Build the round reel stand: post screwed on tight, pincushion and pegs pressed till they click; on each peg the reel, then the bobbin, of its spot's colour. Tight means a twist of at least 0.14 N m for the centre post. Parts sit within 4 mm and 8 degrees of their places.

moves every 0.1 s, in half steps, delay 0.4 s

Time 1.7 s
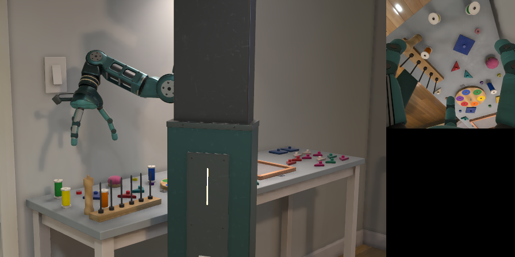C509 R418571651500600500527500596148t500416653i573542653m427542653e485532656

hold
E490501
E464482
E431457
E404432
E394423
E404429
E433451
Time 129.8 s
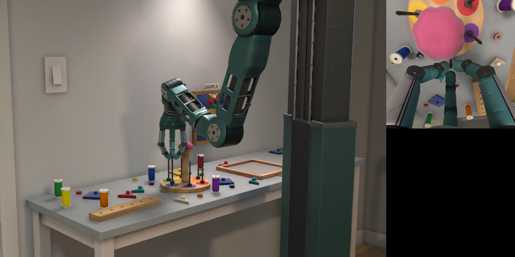C509 R483592690500600500507500400005t500490652i510506653m490506653e525562628

R500518500t500505498i495497497m506497497
R500522497t500510495i488493492m512493492
R500528497499500498500t500515491i481489487m519489487
R500532497t500516490i479488485m521488485
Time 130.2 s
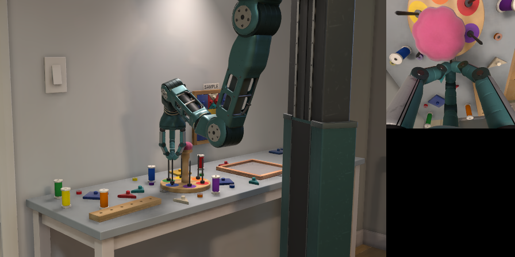C509 R483593690499600500507500400000t500494653i507504653m494504653e525562628

R502530496
hold
hold
R500512497t500508496i489494493m511494493
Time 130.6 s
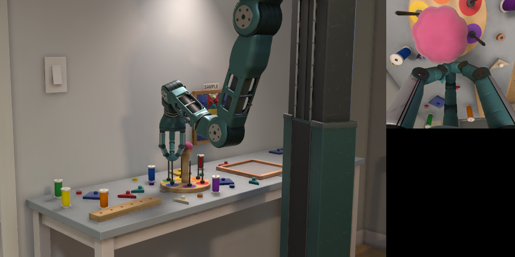C509 R483595690499600501507501400000t500495652i506504652m494503652e525562627

R500504497t500500501i499500500m501500500
Rt500499500i501500500m499500500
R502502499t500499499i501501500m499501500
R500494500t500498499i501501500m498501500
R495482503500502500500t500501499i499499499m501499499
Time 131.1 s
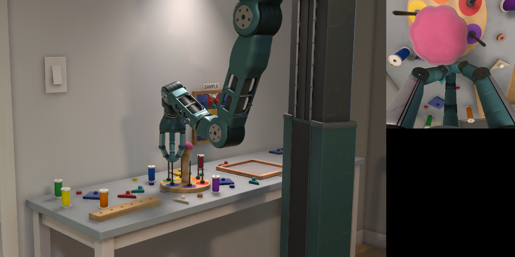C509 R483595690499600500507500400000t500495652i507504652m494504653e525563627

R478470518500508500500t500496500i504502500m496502500
R460468536500512500500t500489501i509505500m492505500
R446482558500512500500t500483501i513508500m487507500
R438502571t500484501i512507500m487507500
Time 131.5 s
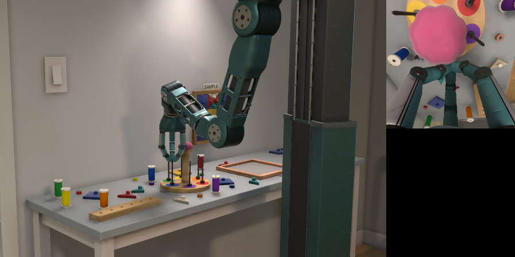C509 R483594690500600500507500400001t500493652i508505653m492505653e525562628

R441522576t500490500
R449536573500498500500
R461544559i502501500
R473546544503502500500
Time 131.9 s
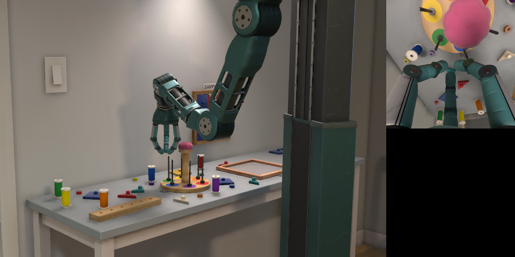C509 R475589697500600500500500400018t500483652i515509652m485509653e517557636

R486538525
R493528510501502502500
R498516501
hold
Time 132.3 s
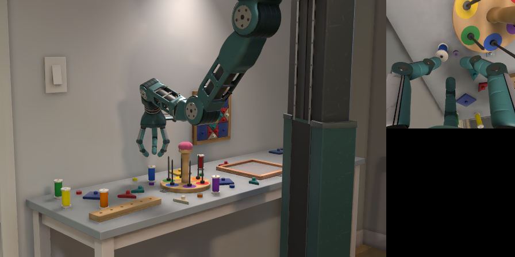C509 R463597713500600499500499400038t500473652i523513652m476514653e506546648

hold
hold
R502510499
R504518499
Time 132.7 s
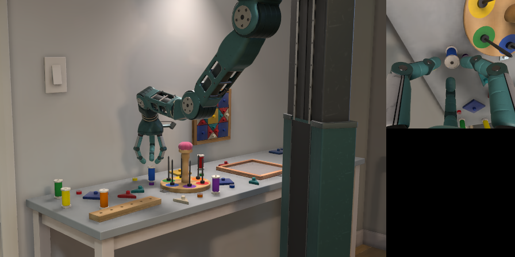C509 R462602716500600499499499400038t500473652i524514652m476514653e506545649

R504526499503500500500
R503528500
R500526500500500500500
R498518501t500503500i498499500m503498500
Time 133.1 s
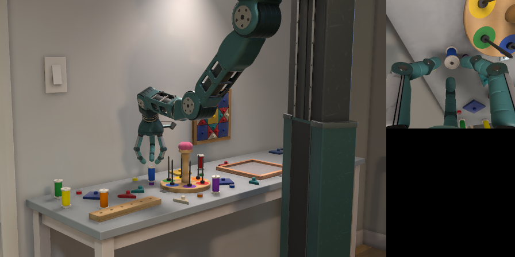C509 R462604716500600499499499400038t500473652i524514652m476514653e506545649

R500510500t500508500i493496500m508496500
R500506500t500512500i490494500m511494500
Rt500501499i498499499m502499499
Rt500504498i494496497m507496497
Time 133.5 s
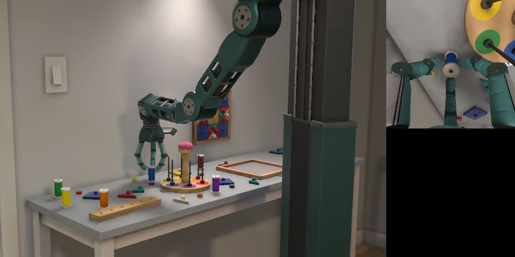C509 R462609716500600500499500400038t500473652i524514652m476514653e506545649

Rt500506497i490495495m510494495
Rt500509497i489494495m511493494
Rm510494495
hold
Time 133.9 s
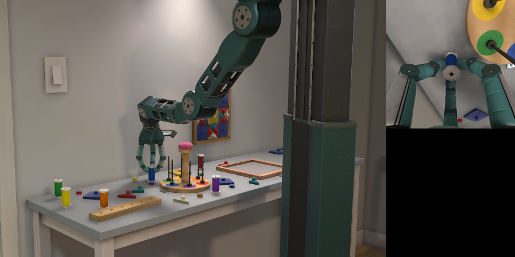C509 R462610716500600500499500400024t500480652i518510652m483510653e506545649

R502498499
R500486500
R500474500
R500462497
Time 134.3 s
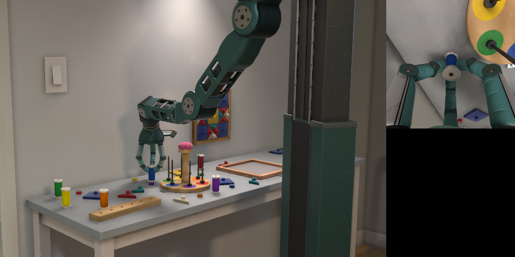C509 R462610716500600500499500400019t500483651i516509651m485509652e506545649

R504456495
R510448486
R519440474
R528430463
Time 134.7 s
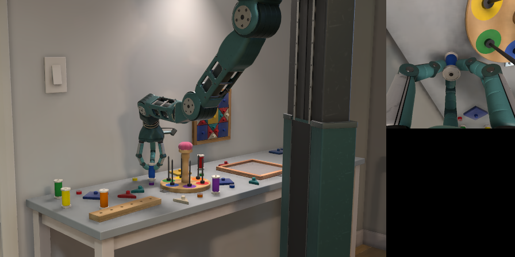C509 R462606716500600500499500400019t500483651i516509651m485509652e507546649

R533420457
R536416454
R538418453
R540422449
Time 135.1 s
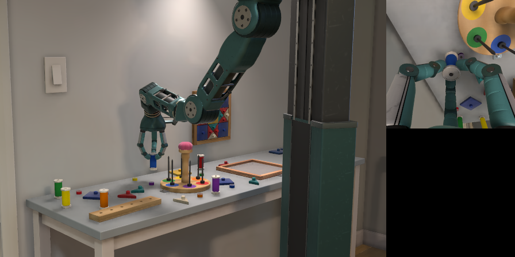C509 R465594712499600501498501400019t500483651i516509651m485509652e510550645

R543432447
R542456448
R537484452
R526504467
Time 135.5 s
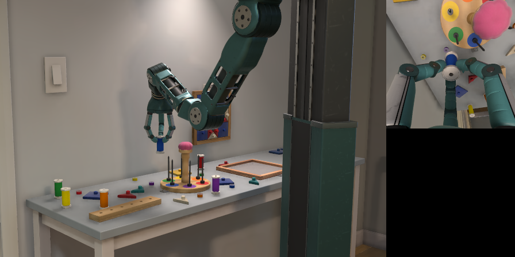C509 R473577702499600501499501400019t500483651i516509651m485509652e512553641

R514512482
R505510494
hold
hold
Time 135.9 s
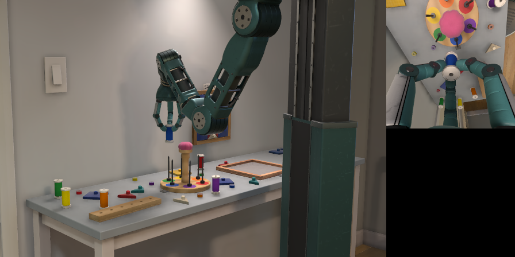C509 R481569692499600501499501400019t500483651i516509651m485509652e515556638

hold
R500512500502500499500
R500526500502500496500
R502540499i490495495m511495495
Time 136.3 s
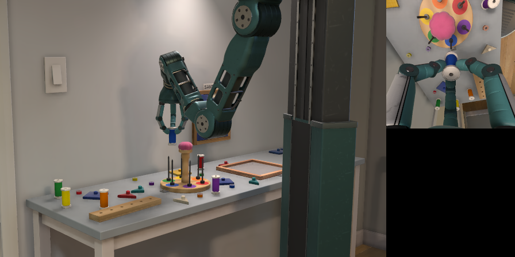C509 R483571690500600500499500400019t500483651i516509651m485509652e516557636

R500548500502500499500i489495495m511495495
R500542500i489495495m511496495
R500532500i489495495m511496495
R500522500i490495495m511496495
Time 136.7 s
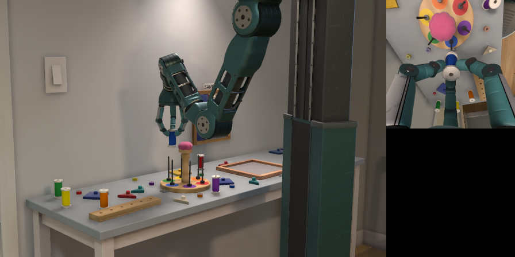C509 R483574690501600501498501400019t500483651i516509651m485509652e518558634

R500516500i490495495m511496495
R500508500i490495495m511496495
Ri489496495m511496495
Ri489496495m511496495
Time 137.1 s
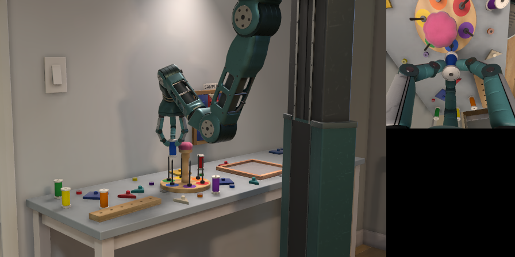C509 R483583690502600501498501400019t500483651i516509651m484509652e521560631

Ri489496495m511496495
R500502500i489496495m511496495
R500512500i489496495m511496495
R500528500i489496495m511496495
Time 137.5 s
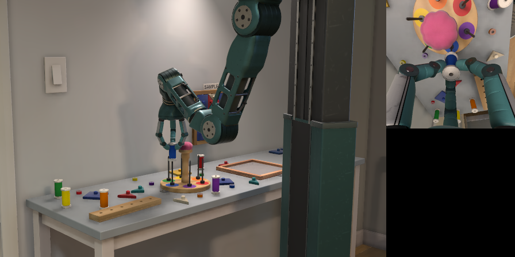C509 R483584690501600502499502400019t500483651i516509651m484509652e521561630

R500548500i489496495m511496495
R502562499t500505498i492497497m508497497
R502562499t500502499i497499499m503499499
R502556499t500499500i501500500m499500500
R500540500t500499500m499501500
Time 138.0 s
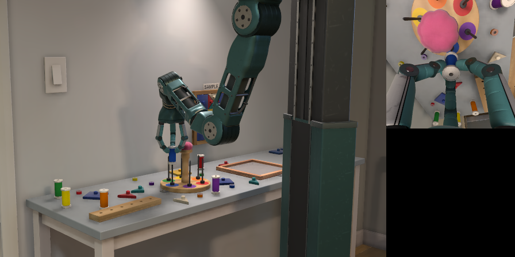C509 R483590690502600501499501400019t500483651i516509651m484509652e523562629

R500526500t500498500i501501500m499501500
R500512500t500498500i502501500m498501500
Rt500497500i503502500m497502500
Rt500497500i502501500
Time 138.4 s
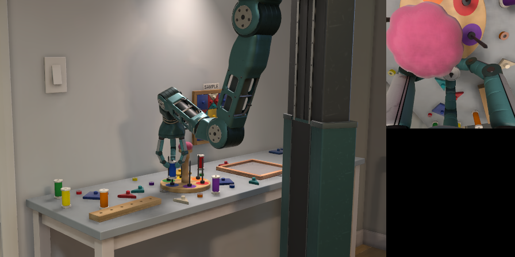C509 R483602690502600501498501400023t500481652i518510652m483510652e526563626

Rt500497500m497501500
R500498500i501501500
R500488500t500498500
R496474498t500498500
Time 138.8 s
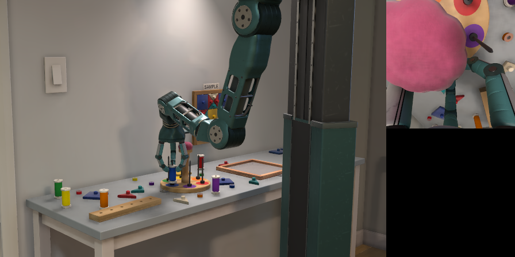C509 R483604690502600502499502400029t500478652i520512652m480511652e526563625

R480464485500496500500t500499501
R464462470500488500500t500497501i503502500m497501500
R447474447498478501500
R435490426498470501500
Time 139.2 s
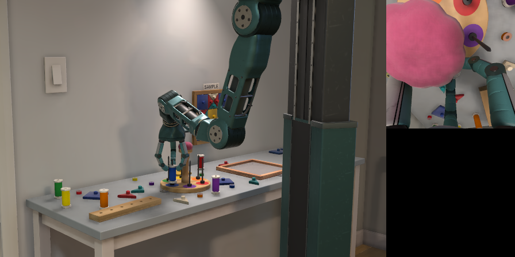C509 R483601690501600502498502400032t500475652i521512652m479512652e526563626

R431502414498468501500
R433508413498470501500
R433512413498472501500
R431514414498474501500
